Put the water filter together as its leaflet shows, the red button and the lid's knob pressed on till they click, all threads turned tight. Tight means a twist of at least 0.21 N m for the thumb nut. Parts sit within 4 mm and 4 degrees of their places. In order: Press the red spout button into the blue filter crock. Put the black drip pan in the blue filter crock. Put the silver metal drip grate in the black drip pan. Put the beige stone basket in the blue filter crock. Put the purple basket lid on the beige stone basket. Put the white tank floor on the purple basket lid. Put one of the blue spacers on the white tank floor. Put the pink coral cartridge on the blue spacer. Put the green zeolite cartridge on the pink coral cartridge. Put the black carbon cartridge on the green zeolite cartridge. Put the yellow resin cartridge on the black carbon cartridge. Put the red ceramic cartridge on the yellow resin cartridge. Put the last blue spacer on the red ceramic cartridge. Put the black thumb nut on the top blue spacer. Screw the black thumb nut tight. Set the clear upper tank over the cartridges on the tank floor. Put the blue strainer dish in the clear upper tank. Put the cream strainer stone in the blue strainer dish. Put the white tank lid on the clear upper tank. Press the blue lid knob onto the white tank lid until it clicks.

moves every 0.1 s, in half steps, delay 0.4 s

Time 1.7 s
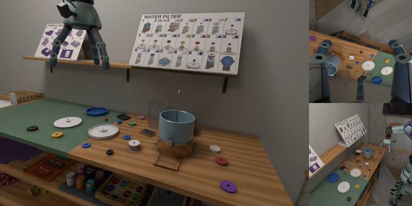C517 R451508374500600501416500554142t500418647i571541647m429541647e442440287

hold
R500486500
R501464502498500501500
R499442504
R500426506496500499500
R501430502
R499446496502500499500
R500468494504500501500
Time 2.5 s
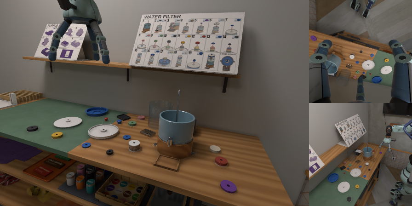C517 R451500374500600500416500554142t500418647i571541647m429541647e443440288

R501486496
R500498500
hold
hold
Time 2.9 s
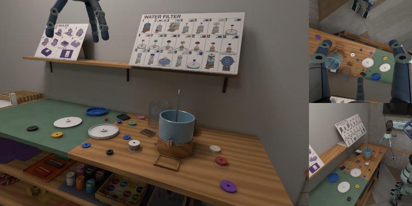C517 R451488373500600501416500554142t500418647i571541647m429541647e443440288

B501502500
B502506502
B505511504
B507517505
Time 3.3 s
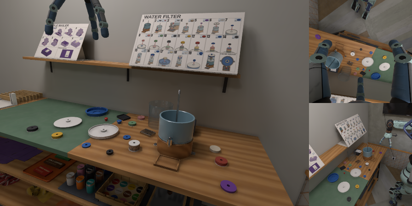C517 R451488374500600501416500554142t500418647i571541647m429541647e443440288

B509522507
B511526508
B513529509
B514533510
